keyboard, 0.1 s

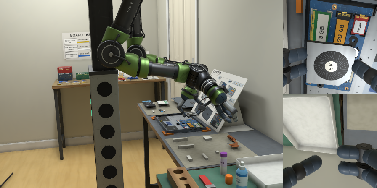R 337 354 1134, 55 82 -15, -10 25 96, 18, tips 0 -18 130, 12 17 131, -12 17 131. L 247 459 1614, 8 100 0, -97 8 -21, 54, tips 0 36 137, 12 -35 138, -12 -35 138. Base. Camera 1327, -1 20 98, 100 4 0

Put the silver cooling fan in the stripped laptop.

L> a5 w24 i1 x15
